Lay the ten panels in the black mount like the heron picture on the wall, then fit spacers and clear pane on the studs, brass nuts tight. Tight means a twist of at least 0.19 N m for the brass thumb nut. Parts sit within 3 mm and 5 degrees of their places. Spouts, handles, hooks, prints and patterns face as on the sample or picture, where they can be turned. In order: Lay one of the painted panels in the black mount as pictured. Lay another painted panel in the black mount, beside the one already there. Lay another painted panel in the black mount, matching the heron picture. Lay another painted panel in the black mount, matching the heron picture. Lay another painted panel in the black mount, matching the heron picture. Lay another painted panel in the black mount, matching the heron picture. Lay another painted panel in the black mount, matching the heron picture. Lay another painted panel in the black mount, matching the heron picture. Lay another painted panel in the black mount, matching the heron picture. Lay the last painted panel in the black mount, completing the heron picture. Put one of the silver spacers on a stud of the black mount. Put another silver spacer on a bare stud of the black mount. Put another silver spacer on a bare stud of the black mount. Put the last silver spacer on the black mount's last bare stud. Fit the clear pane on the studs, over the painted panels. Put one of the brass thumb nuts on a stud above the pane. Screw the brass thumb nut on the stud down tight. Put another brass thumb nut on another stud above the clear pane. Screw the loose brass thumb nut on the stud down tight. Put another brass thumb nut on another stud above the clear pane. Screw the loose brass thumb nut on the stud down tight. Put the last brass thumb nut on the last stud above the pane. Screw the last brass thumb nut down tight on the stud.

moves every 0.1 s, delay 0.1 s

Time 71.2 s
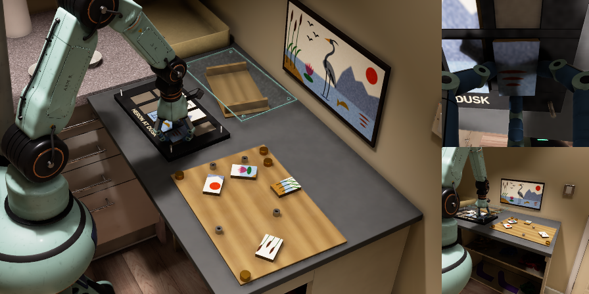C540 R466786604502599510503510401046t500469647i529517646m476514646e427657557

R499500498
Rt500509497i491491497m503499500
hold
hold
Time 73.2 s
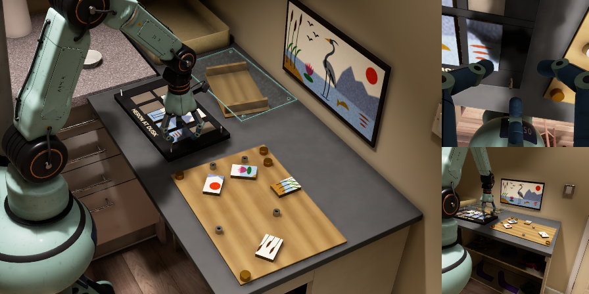C540 R473775589500600501523501403057t500463647i532519646m469518646e424653549

R528501447500476500500
R528501448499476500500
R527503450499477499500
R525507454500479499500
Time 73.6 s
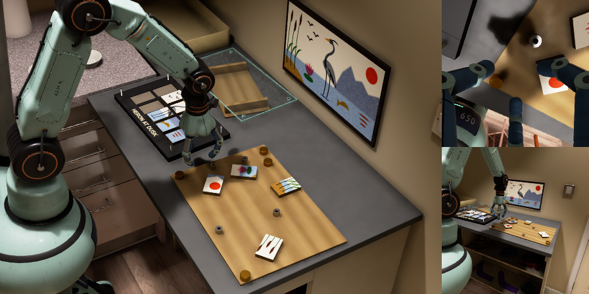C540 R485776566499600501556501417056t500464647i531519646m469518646e427653542

R519512465500484500500
R510515481499491500500
R503513494
R501506499499499499500
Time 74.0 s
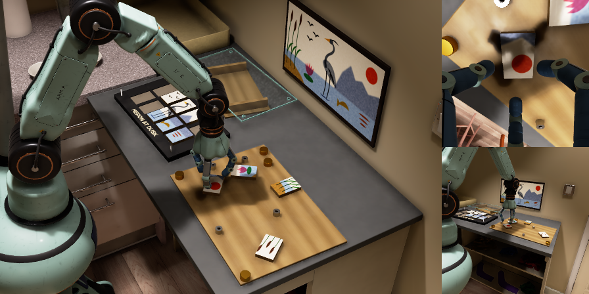C540 R493781551499600501574501433056t500464647i531519646m469518646e435656538

hold
hold
hold
R500507501t500498500i501500500m498501500
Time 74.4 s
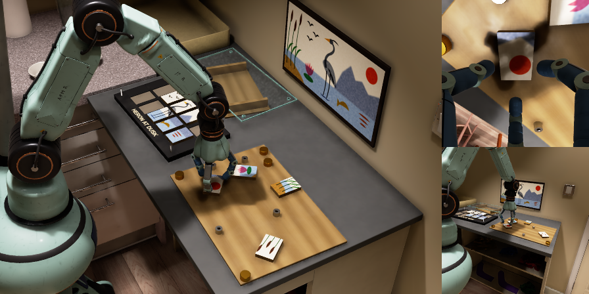C540 R493782551500600500575500433056t500464647i531519646m469518646e435656539

R501515501
R501518501500499500500
R500516500
R500509500
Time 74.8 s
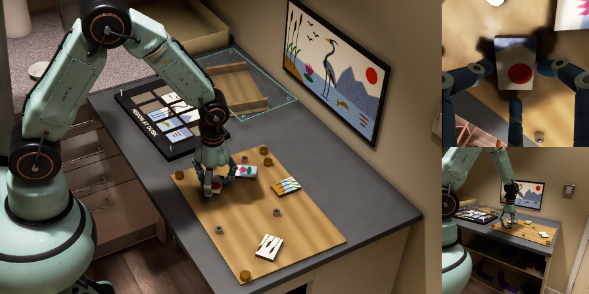C540 R494788551500600500575500434059t500463647i532519646m468519646e438659539

hold
R500500500
hold
Rt500506500i496497500m505497500
Rt500512500i490494500m510494500
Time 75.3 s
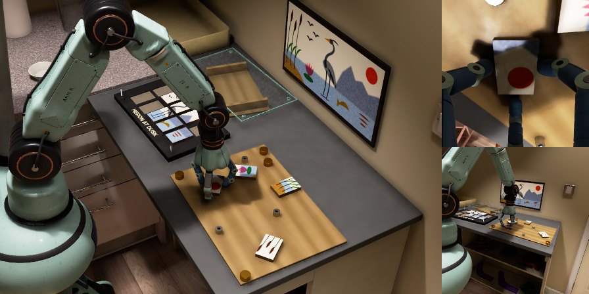C540 R494789551500600500575500434057t500464647i532518646m468519646e440659540

Rt500513500m510494500
Rt500502499i499499500m501499500
Rt500503497i495495497m501499498
Rt500506497i492492496m505497497
